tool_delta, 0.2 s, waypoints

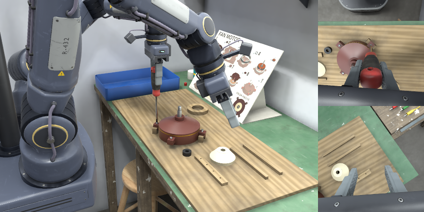R 173 345 712, 44 90 -3, -8 0 -100, 52. L -10 361 1027, 0 100 0, -31 0 95, 33. Base. Camera 568, 0 41 91, 100 0 0

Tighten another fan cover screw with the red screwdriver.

R500500500 L500500496500500463468 B500500500
